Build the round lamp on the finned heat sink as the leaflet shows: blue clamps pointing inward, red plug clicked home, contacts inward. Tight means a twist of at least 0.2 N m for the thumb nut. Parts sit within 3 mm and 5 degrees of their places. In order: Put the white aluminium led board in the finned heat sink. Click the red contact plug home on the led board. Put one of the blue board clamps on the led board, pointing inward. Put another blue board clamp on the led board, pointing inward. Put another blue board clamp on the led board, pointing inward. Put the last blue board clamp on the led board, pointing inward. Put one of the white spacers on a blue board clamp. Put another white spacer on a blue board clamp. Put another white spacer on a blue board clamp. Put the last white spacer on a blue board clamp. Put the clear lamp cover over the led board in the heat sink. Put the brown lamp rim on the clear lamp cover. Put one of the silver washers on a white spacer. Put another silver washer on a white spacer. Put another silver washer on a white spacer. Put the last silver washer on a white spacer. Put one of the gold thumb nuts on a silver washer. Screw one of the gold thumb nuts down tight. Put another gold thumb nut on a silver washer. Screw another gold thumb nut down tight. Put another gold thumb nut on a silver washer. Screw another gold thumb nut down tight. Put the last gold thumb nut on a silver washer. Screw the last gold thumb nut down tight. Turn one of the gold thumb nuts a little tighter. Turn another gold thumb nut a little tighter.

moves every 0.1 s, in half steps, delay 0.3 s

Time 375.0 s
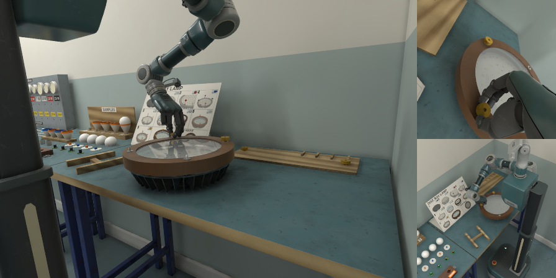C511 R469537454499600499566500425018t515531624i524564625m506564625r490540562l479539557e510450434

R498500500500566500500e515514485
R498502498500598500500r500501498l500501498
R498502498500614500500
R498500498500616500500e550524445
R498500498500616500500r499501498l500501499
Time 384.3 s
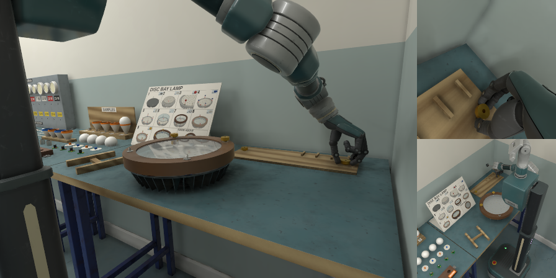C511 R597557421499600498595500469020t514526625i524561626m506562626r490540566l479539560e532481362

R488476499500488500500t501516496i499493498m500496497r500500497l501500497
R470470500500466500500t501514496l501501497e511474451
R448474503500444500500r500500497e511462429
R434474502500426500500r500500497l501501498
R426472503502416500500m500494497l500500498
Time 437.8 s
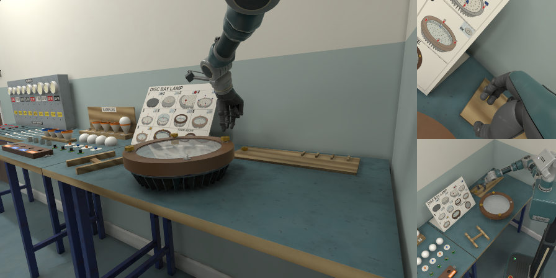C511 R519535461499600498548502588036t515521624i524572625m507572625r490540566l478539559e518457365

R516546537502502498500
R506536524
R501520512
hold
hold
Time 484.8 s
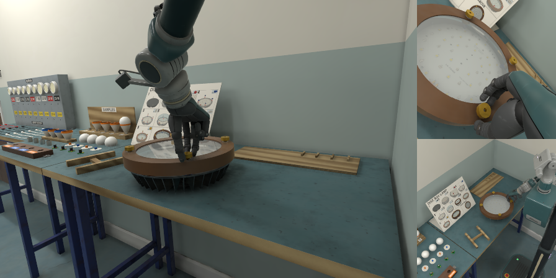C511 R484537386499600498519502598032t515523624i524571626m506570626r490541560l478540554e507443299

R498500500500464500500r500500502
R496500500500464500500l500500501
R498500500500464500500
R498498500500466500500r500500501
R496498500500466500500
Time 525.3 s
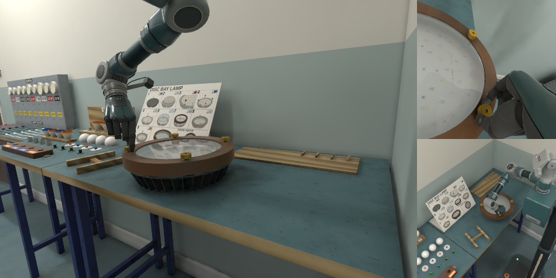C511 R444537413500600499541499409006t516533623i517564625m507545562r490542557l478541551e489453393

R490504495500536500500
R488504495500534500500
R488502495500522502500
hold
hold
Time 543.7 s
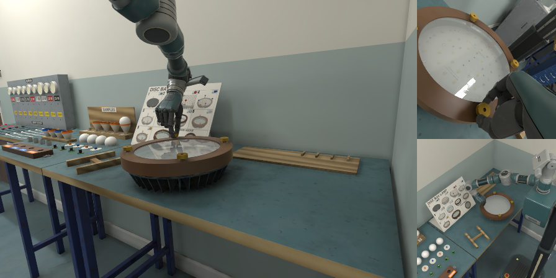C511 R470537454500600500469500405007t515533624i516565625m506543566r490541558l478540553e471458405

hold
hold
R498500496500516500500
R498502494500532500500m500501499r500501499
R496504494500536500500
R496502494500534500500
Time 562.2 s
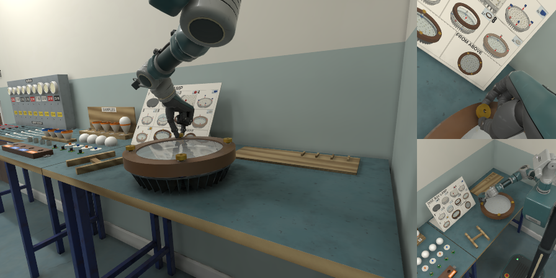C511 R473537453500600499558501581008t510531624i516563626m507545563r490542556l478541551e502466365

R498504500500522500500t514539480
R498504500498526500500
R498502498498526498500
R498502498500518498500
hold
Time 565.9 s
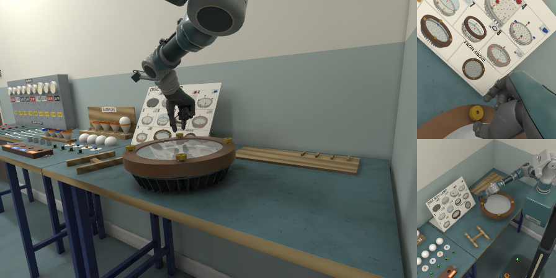C511 R473532452500600499535501594022t515521624i515573626m506543574r490540566l478539559e507461360

hold
R496510498
R494522498
R494526498500500502500
R496522500
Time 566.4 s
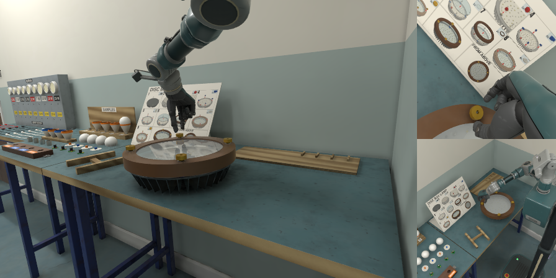C511 R473533452500600499530501595022t515521624i515573626m506543574r490540566l478539559e507460360

R498512500
hold
hold
hold
Rt500505500i500494500
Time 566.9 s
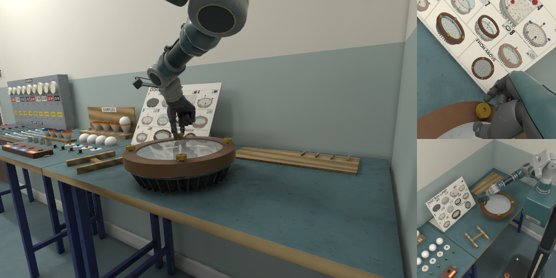C511 R473537452499600499530501595022t515521624i515573626m506543574r490540566l478539559e506463360

hold
R496498502i500494500
Rt500504500i500494500
Rt500504500i500494500
hold
R498500498t500504500i500499499
Rt499500500i500495499
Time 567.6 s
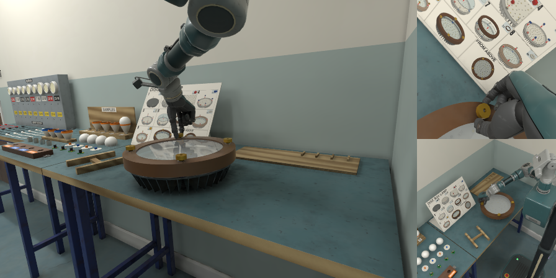C511 R473537452499600499530501595012t515527624i515566626m506543574r490540566l478539559e506463360

Rt501515496i503481494m500500499r500500499l501500499
Rt503529488i506466485m500500497r500500497l501500497
Rt505539481i509458477
Ri508459477m500500497r500500497
Rm500500497r500500497l501501498
Rm500500497l501501498
Rm500500497r500500497l500501498
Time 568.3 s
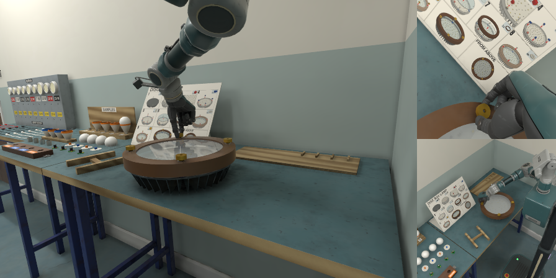C511 R473537452499600499530501595007t515531624i515563626m506543571r490540563l479539557e506463360

hold
Rm500500497r500501497l500500498
hold
R498500498500502500500m500500497r500501498l500501498
R498502500500512498500
R498504500500522498500m500501498r499501499l500501499
R498504500500528500500
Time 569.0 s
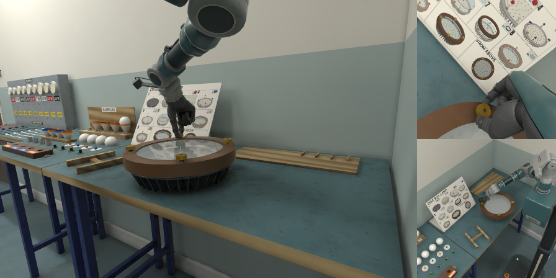C511 R473537452499600499530501595007t515531624i515563626m506543566r490541558l479540553e506463360

R498502500498528500500
R500502500498518500500t509537481m500501499r500501499l500500499
hold
R500502498
Rt512538481
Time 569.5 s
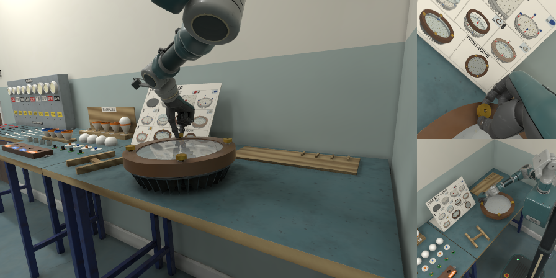C511 R473537453499600499548501588008t511531623i516563626m506545563r490542557l478542551e503467362

R500502498500504498500
R500504498500512498500e495500510
R498504500498520500500
R500504500498526500500
R500502498500526500500t514538481i508460478r500501500
R500502496500518498500
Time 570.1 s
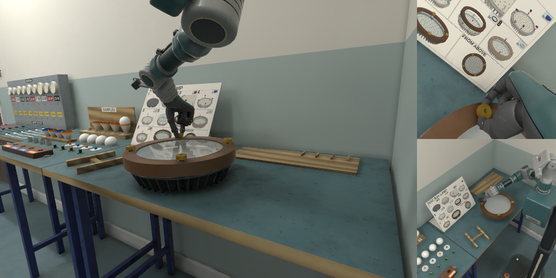C511 R473537453500600500553500585008t511531623i516563626m506545563r490542556l478541551e502467364

Rt516539480
hold
Rt518539480
R500502496498504500500
R500504498498518500500
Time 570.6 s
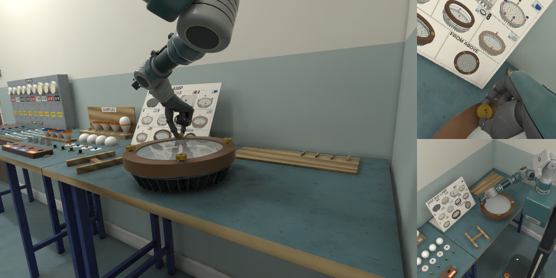C511 R472537453500600500564500577008t508531623i517563625m506545563r490543556l478541551e501469365

R500506498498530500500
R500506498500524500500t520539480i508461479
hold
hold
Rt520540479
R500506498498506500500
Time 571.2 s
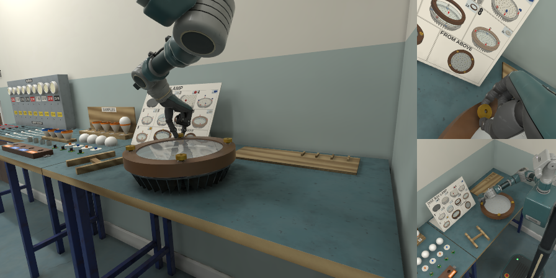C511 R473538453500600500574500567008t509531623i516562625m506545562r490543556l478541551e499471367

R500506498498518500500
R500506498498530500500
R500506498498524498500
Rt493517491i506471482
Rt489506499i503487492
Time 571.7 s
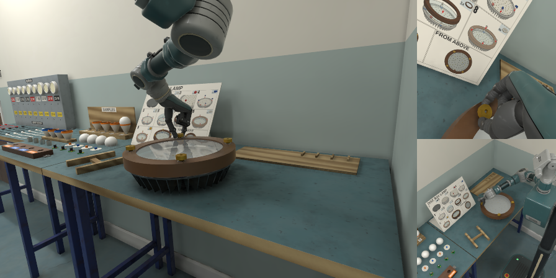C511 R473538454500600499581501559000t527551616i517550622m506545562r490543556l478541551e497472370

Ri503487492
Rt490507497i503485491
hold
R498490500500500500500t488499502i502490494
R498480500t485469512i497517507m500499503r500499502l501500502e508486502
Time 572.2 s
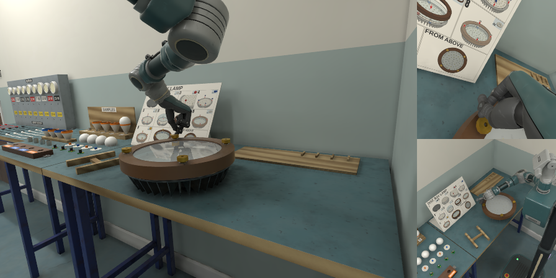C511 R473538453500600499583501555000t531560612i519539618m506545562r490543556l478541551e496473370

R498472500t485472513i496518506m500498512r500497510l501498509
R498472500t486474512
R498480500i497511502m500500508
R496490500i498506500
Rt499504500i498505500
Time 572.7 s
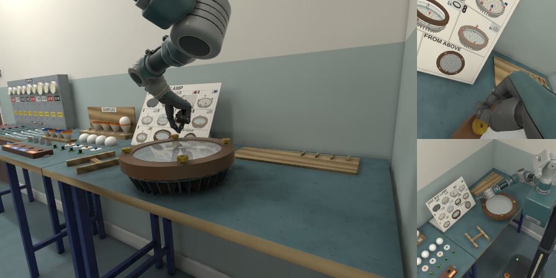C511 R473533453500600499583501555000t521538624i516554624m506543572r490540564l479539558e497470371

Rt499508499i498506500
Rt499510499i498506500
Rt500506498i499501499
Rt500502499i499500500
Rt499482503i498510502
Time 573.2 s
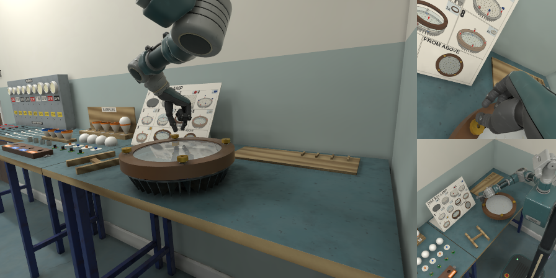C511 R473532453500600499583501555000t515539625i515563624m506544575r490540566l479539560e498470371

Rt500462503i497530502
Rt501456500i499541498
Rt501465496i498532496
Rt500478496i502516497
Ri501505499
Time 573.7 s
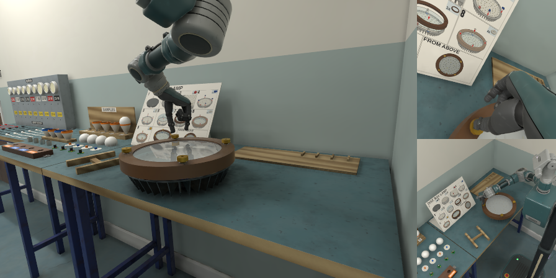C511 R473532453500600499583501555043t515509628i513590626m506544574r490540566l479539560e498470371

Ri502501500
hold
Ri501499501
hold
hold
hold
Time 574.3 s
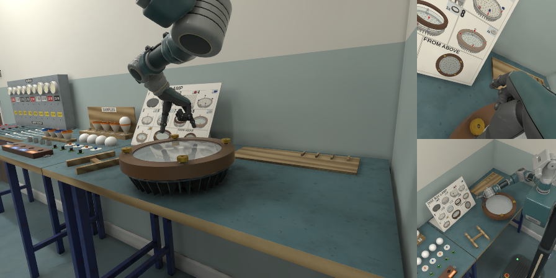C511 R473532453500600499583501555072t515488623i515606623m506544574r490540566l479539560e498470371

R498486498t500508501i500497501
R498470498t500512502i500492502
R494460496t500514501i500489501
R491454491t500513500i500487500
R487442487t500510500i500489500e512474501
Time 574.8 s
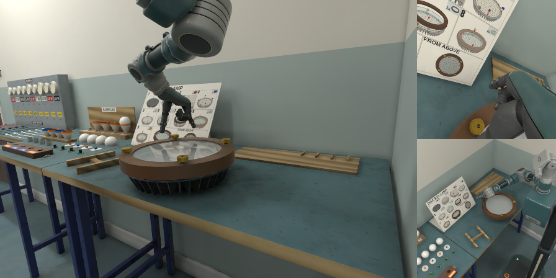C511 R473530453500600499583501555067t515492624i515604624m506544574r490540566l479539560e498469371

R483430483t500512500i500488500e514470501
R483426481t500507500i500494500e512472501
R485432481t500505500i500495500e510476501
R487446487t499500500i500499500e508480502
R489462491t500504500i500494500m500500499r500500499l500500499e506486502
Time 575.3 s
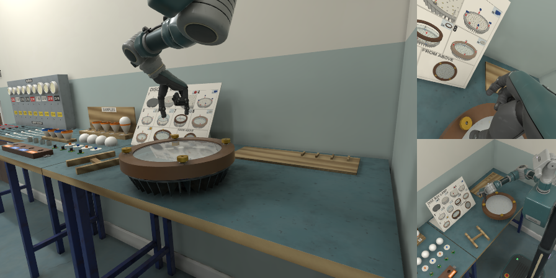C511 R471515450500600499583500555038t515511625i515584625m506544574r490540566l479539560e501463370

R494480496t499500500i500498500m500499500r500500501l500499500
R496492498t500501500i500497500m500499500r500499500
Ri499500500m500500501r500500501
hold
Rm500501500
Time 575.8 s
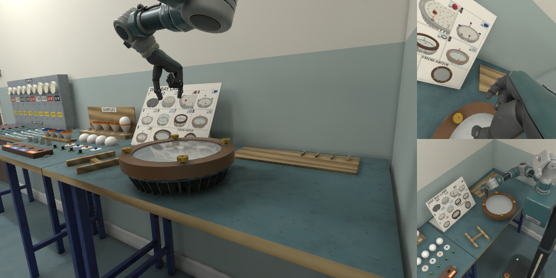C511 R469505447500600499583500555032t515514625i515579625m506543574r490540566l479539559e502460371

hold
hold
Ri501500500
hold
hold
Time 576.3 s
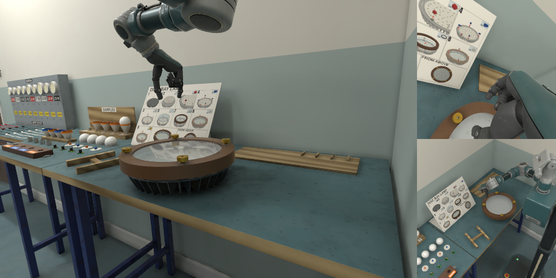C511 R469505447500600499583501555032t515514625i514579625m506544574r490540567l479539560e502460371

hold
hold
hold
hold
hold
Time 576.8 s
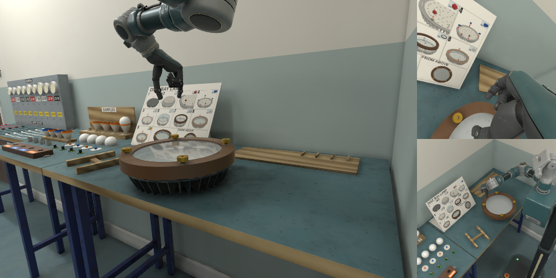C511 R469505447500600499583501555032t515514625i515579625m506544574r490540567l479539560e502460371

done
